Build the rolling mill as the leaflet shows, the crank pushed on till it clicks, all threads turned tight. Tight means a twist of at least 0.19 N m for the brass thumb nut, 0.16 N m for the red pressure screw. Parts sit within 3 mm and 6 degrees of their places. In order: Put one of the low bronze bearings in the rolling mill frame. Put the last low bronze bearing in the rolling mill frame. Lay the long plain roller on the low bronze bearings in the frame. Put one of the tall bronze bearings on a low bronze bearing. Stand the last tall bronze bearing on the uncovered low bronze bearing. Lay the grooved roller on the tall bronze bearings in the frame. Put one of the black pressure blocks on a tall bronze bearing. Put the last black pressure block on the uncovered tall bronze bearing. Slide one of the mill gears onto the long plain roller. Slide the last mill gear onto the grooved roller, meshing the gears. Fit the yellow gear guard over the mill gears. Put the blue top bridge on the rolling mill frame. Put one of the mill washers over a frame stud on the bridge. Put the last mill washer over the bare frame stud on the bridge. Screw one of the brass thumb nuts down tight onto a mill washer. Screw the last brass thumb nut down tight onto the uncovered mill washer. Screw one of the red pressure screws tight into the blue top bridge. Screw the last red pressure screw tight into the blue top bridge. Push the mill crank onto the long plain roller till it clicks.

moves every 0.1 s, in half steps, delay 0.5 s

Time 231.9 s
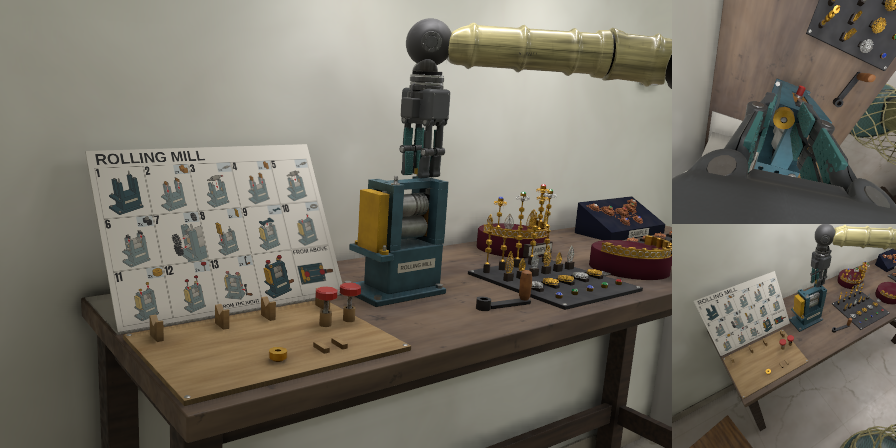C513 R542543578500600500568500426031e662491563

R500500498500500500500
hold
R500498498
R500498498500502500500
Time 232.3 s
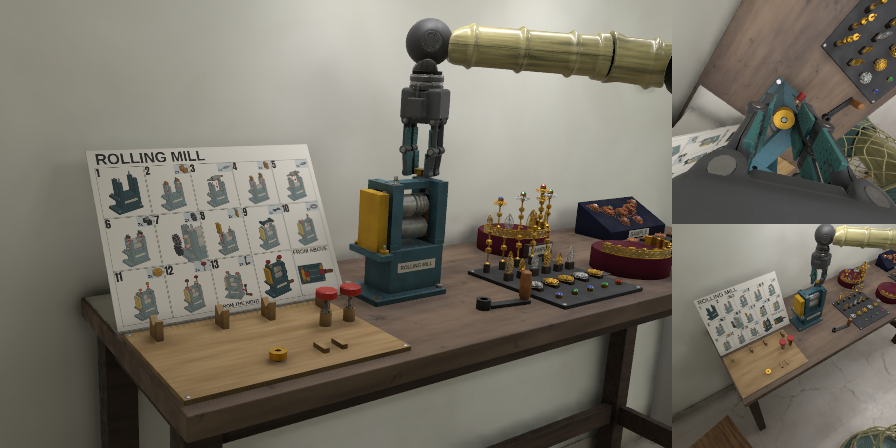C513 R542543578500600500585500447031e662493563

R500498498500522500500
R500498498500550500500
R500498498500574500500
R500498498500592500500
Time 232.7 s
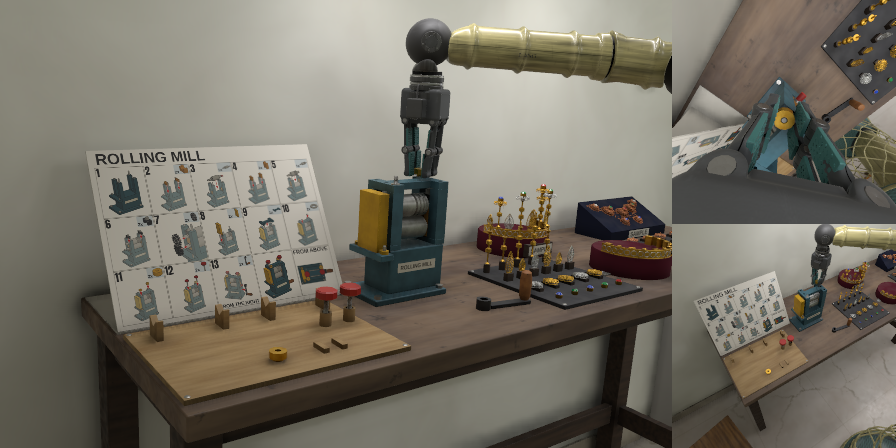C513 R542543578500600500585500447022e662492563

R500498498500586500500
R500498498500568500500
R500498498500556500500
R500498498500552500500
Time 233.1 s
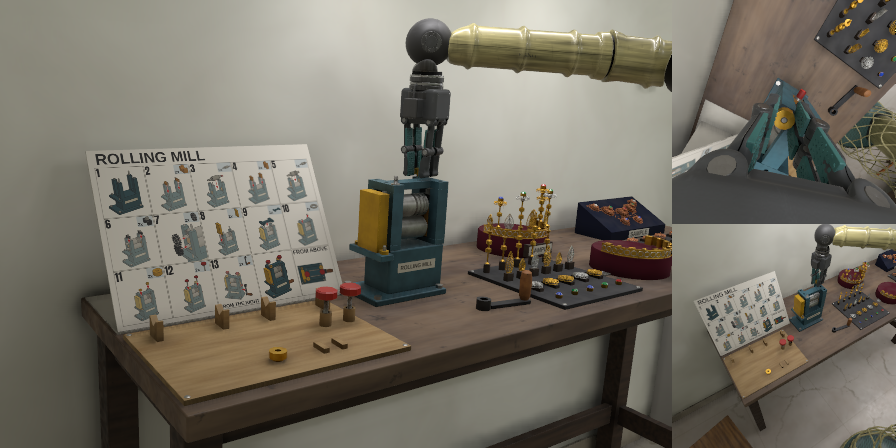C513 R542543578500600500569500427022e662492563

R500498498500550500500
R499498496500550500500e500504502
R499498496500552500500
R499498496500552500500
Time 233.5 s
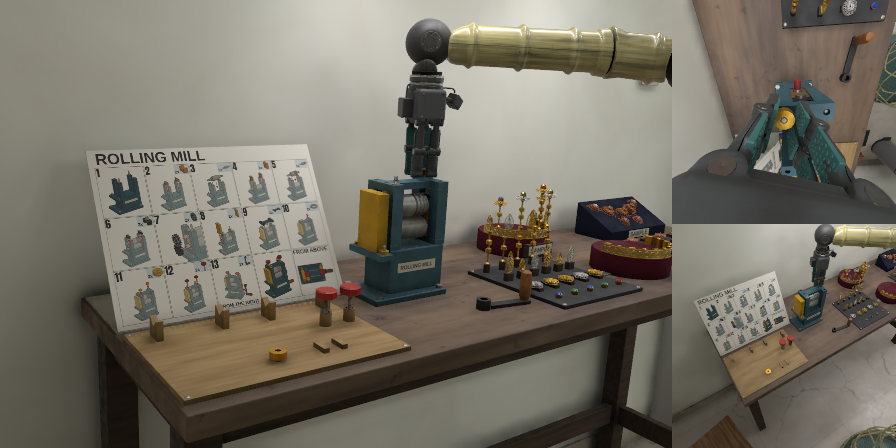C513 R542543578500600500517500402022e662490562

R499498496500550500500
R499498496500552500500
R499498496500552500500
R499498496500552500500
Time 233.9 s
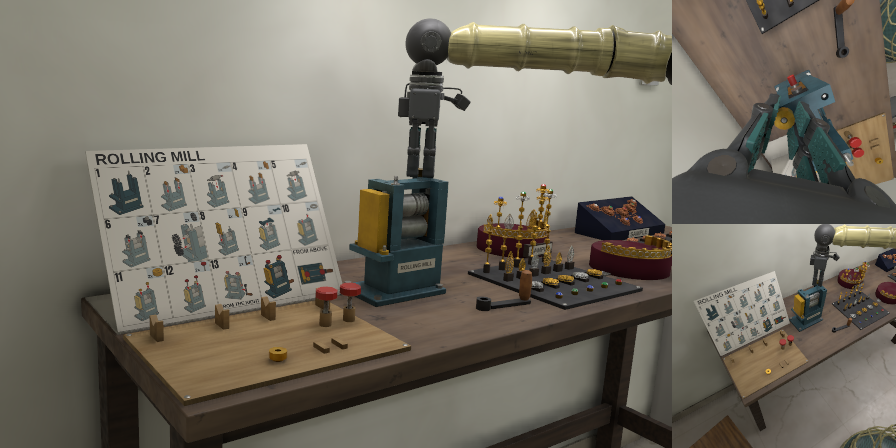C513 R542543578500600500479500402022e662489562

R500498498500494500500
hold
hold
hold
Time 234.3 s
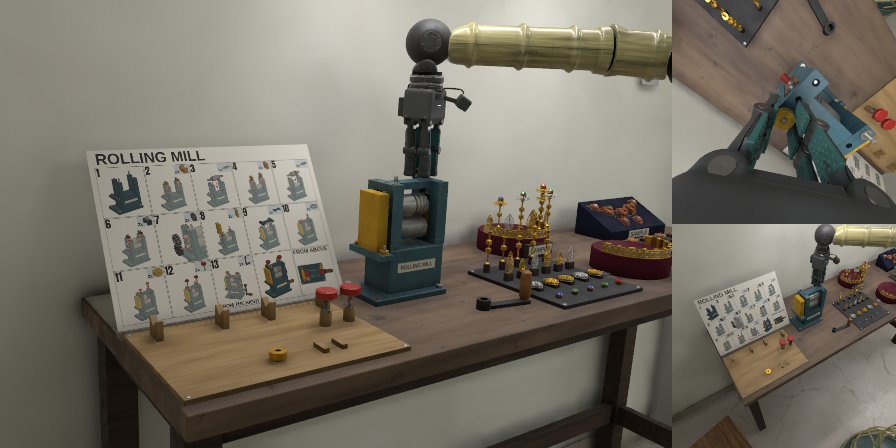C513 R542543578500600500444500417022e662488562

hold
R500498498500498500510
R500498498500498500509
hold
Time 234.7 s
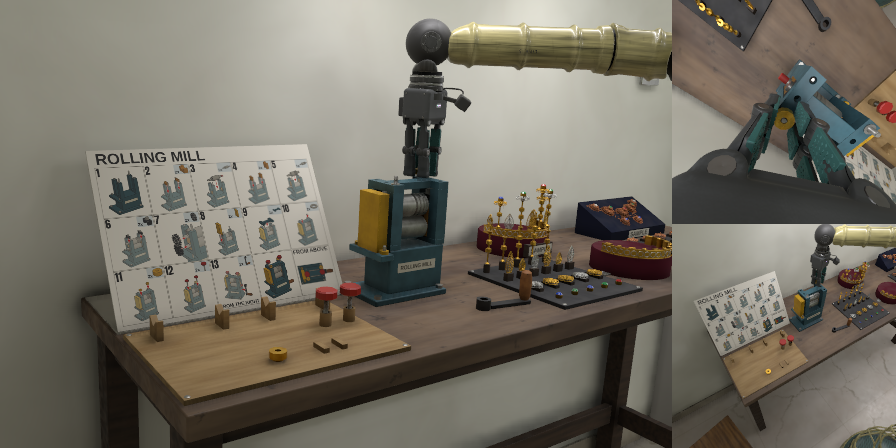C513 R542543578500600500442500419022e662488562

hold
hold
hold
hold
R500484498
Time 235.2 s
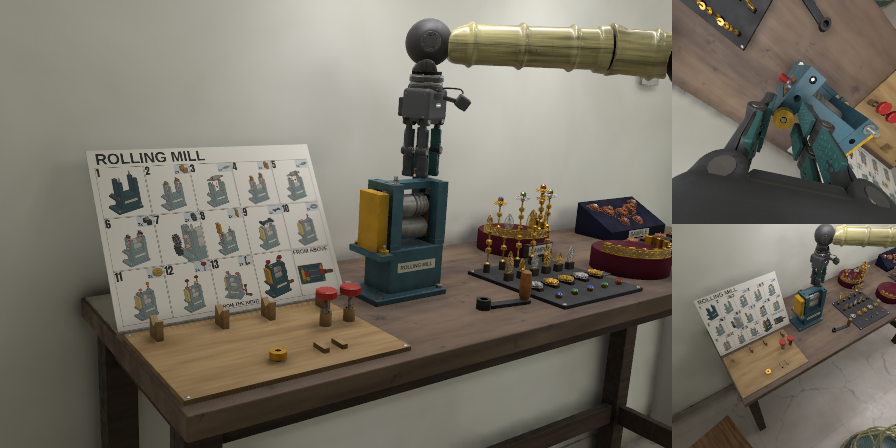C513 R542543578500600500442500418031e662488562

R500466498
R500438498
R499420496502500500519
R496424490502496500500
R491444481500488500500
R483474468500476500500
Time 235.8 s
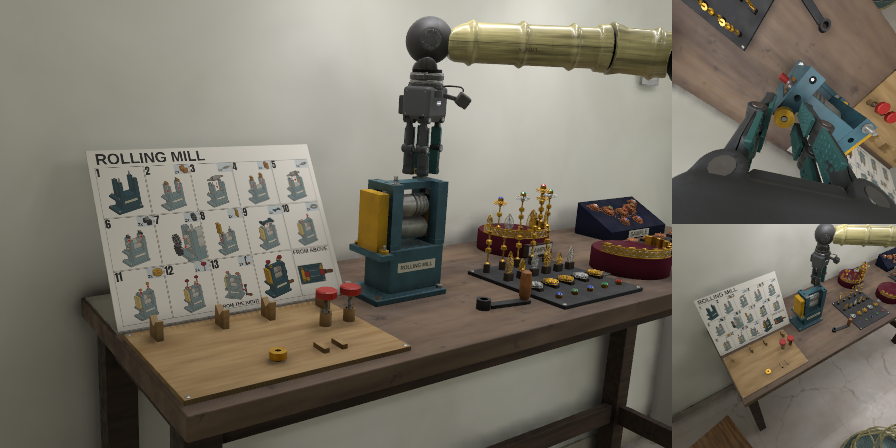C513 R542541578500600500443500418031e662488562

R472498454500462500500
R461518431500444498500
R450528417500430498500
R447534409500424500500
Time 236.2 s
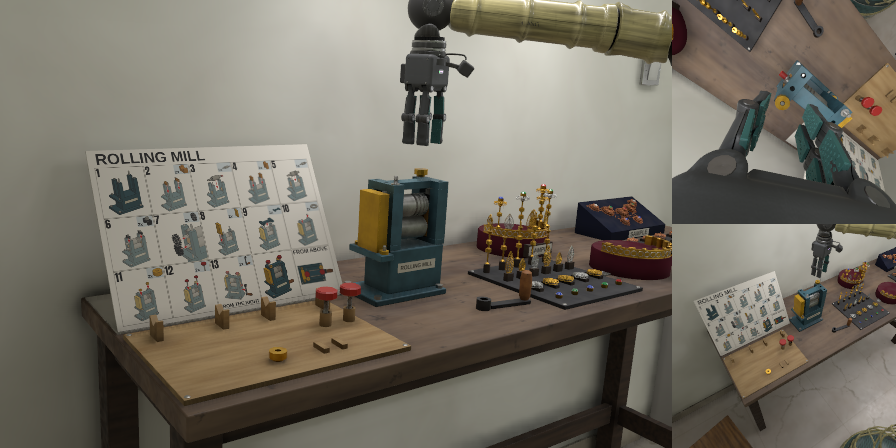C513 R542526577500600501444500417050e661482560

R447536407500424500500e451506498
R447536407498424500500
R445536408498422500500
R444536406498422502500
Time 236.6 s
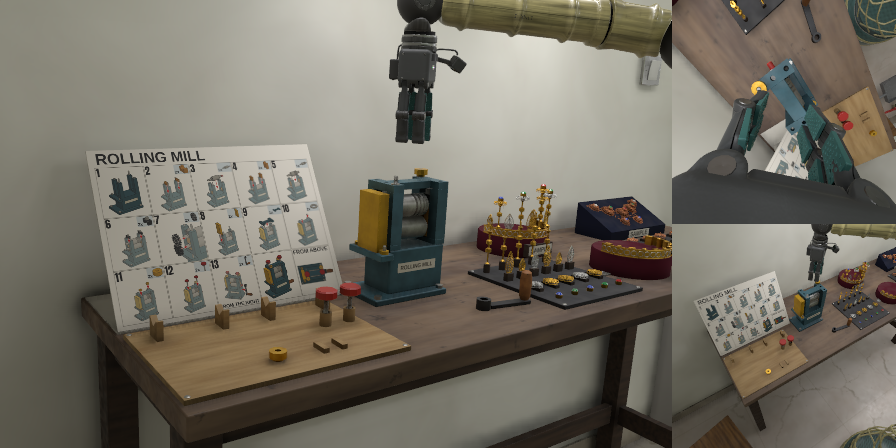C513 R535527565500600501475501403050e656480559

R446534405500424502500
R447534407500424500500
R447536407498422500500
R447536407498422500500
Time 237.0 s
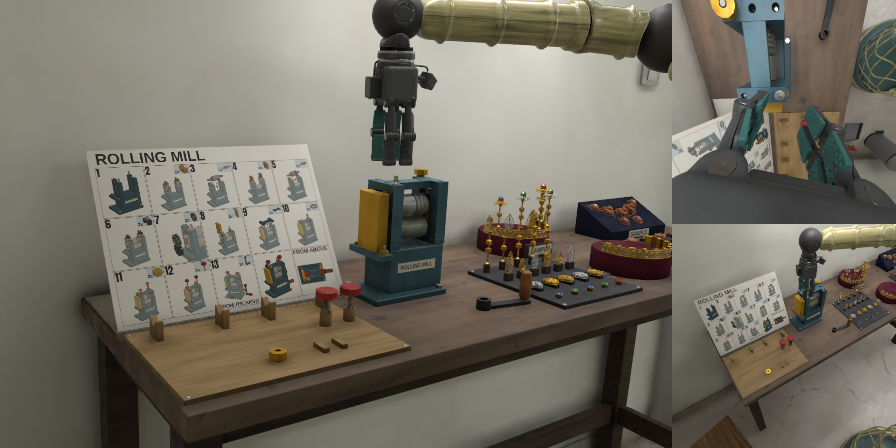C513 R523535546501600500533500405050e645480558

R449536407498424500500
R447536407498424500500
R447536407500422500500
R447536407500422500500
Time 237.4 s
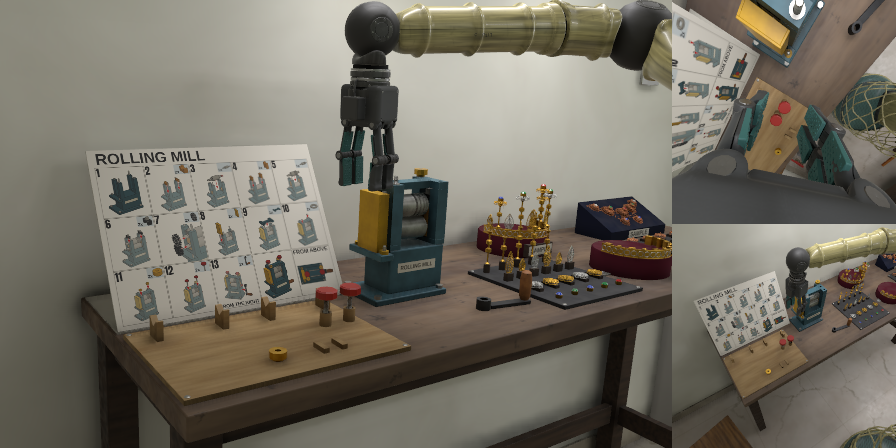C513 R512543525501600501579500439050e630479555

R447538407498424502500
R448546413498428502500e424534470
R453556420500432500500
R461574431500442500500
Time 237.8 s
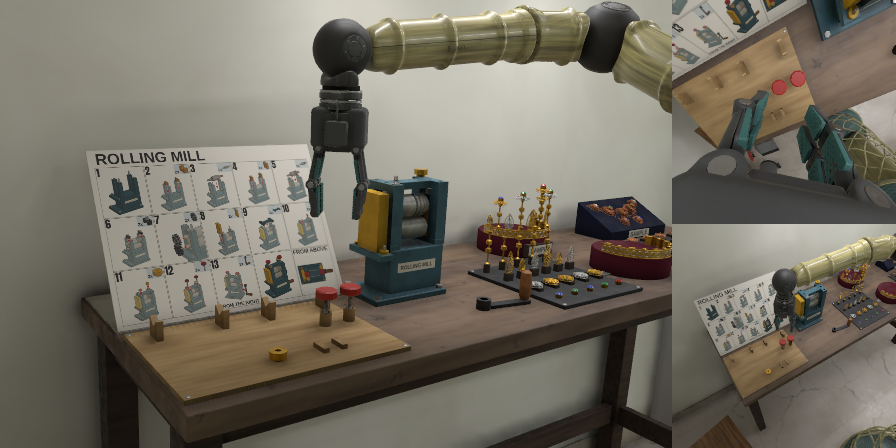C513 R500551505501600500600499493050e614481550

R469584444498454500500
R480584465498470500500
R489572482498484502500
R497554492500492502500
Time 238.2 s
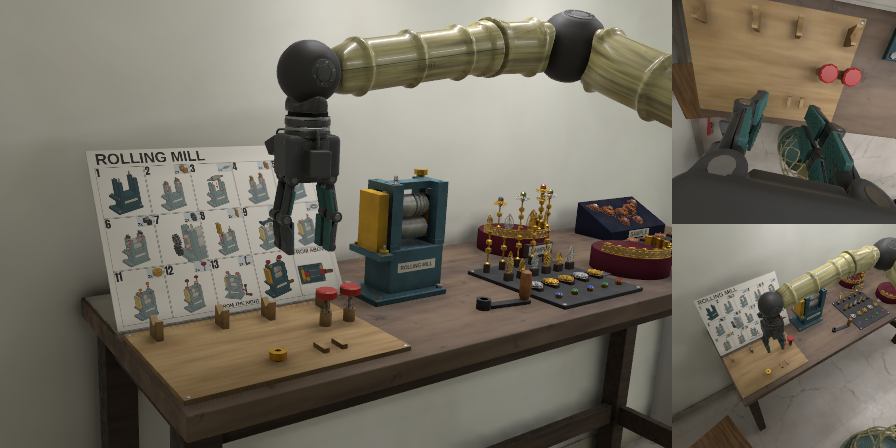C513 R489560486501600500588499547050e596486543

R499536496
R500520498
R500512500
hold
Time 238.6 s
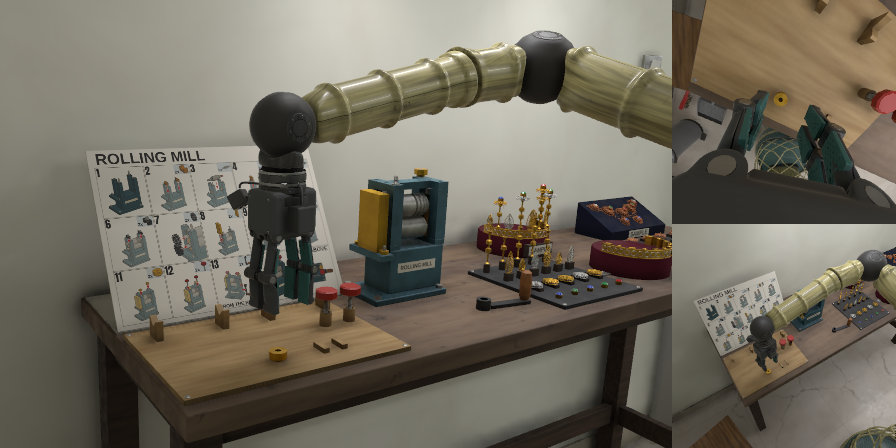C513 R483578476501600500570499572050e584495537

hold
hold
hold
hold
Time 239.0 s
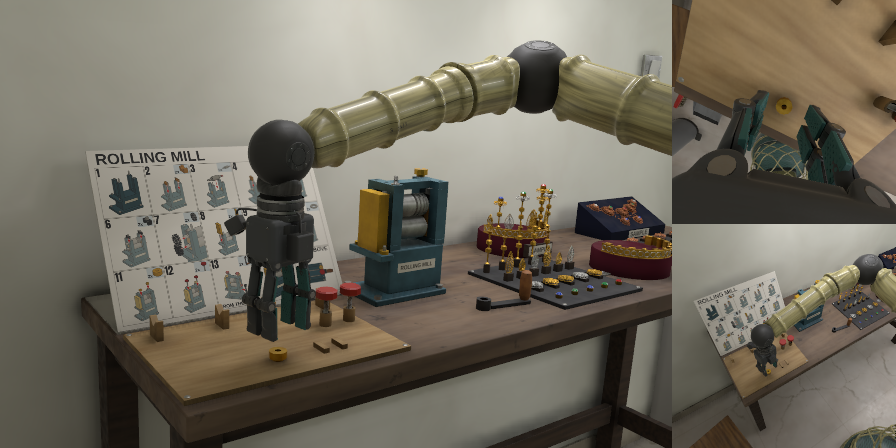C513 R482585475501600500568499573050e582499537

hold
hold
R500500502
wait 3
R500510498500500500486
R498522498
R498532500
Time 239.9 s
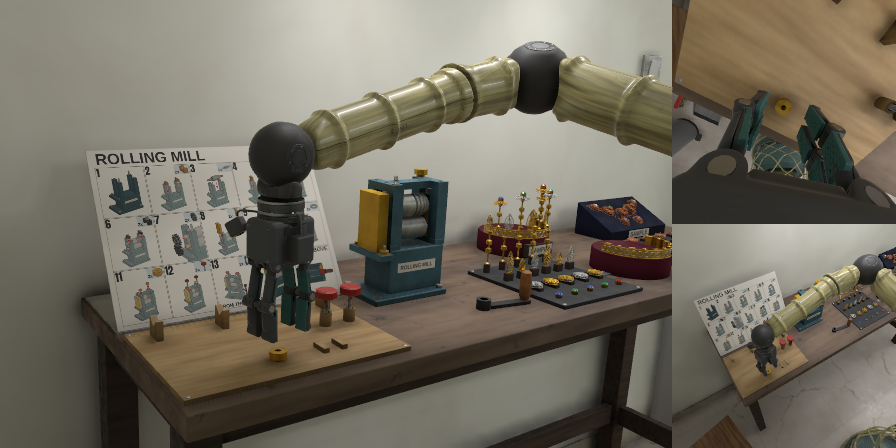C513 R482585475500600500568500573050e582499537

R500534500
R500530498
R500522498
R500514500
